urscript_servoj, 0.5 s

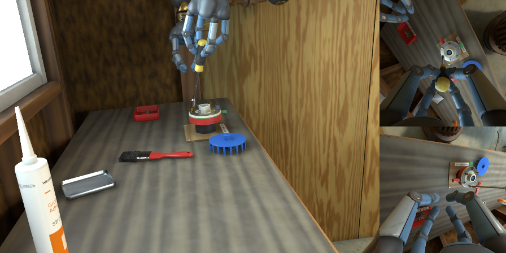R joints 80 70 -85 87 95 -87 -34, 632 -531 1145, 5 42 -90, 77 57 31, 30, tips 0 -25 179, 24 0 179, 0 25 179, -25 0 179. L joints 0 86 -90 91 74 -78 98, 626 -276 1237, 20 -21 -96, -98 -12 -18, 26, tips 0 23 178, 22 0 177, 0 -23 178, -21 0 177. Torso joints 566. Base. Camera 863 868 1383, -14 -94 -32, -98 18 -9
servoj([1.3881, 1.2289, -1.4910, 1.5117, 1.6514, -1.5257, -0.5855]) # right
rq_move(216) # right
set_thumb([0.000, -0.025, 0.179]) # right
set_index([0.024, 0.000, 0.179]) # right
set_middle([0.000, 0.025, 0.179]) # right
set_ring([-0.025, 0.000, 0.179]) # right
servoj([0.0066, 1.5037, -1.5729, 1.5925, 1.2869, -1.3563, 1.7084]) # left
rq_move(221) # left
set_thumb([0.000, 0.023, 0.178]) # left
set_index([0.022, 0.000, 0.177]) # left
set_middle([0.000, -0.023, 0.178]) # left
set_ring([-0.021, 0.000, 0.177]) # left
set_torso([0.566])
set_base([0.000, 0.000, 0.0000])

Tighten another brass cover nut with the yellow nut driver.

servoj([1.3880, 1.2264, -1.4931, 1.5092, 1.6493, -1.5237, -0.5882]) # right
set_thumb([0.000, -0.024, 0.179]) # right
set_middle([0.000, 0.024, 0.179]) # right
set_ring([-0.024, 0.000, 0.179]) # right
servoj([0.0269, 1.5269, -1.6120, 1.5985, 1.3215, -1.2903, 1.1020]) # left
rq_move(240) # left
set_thumb([0.000, 0.003, 0.166]) # left
set_index([-0.005, -0.001, 0.160]) # left
set_middle([0.001, 0.005, 0.160]) # left
set_ring([0.005, 0.003, 0.161]) # left
set_torso([0.568])
set_base([0.000, 0.000, 0.0002])
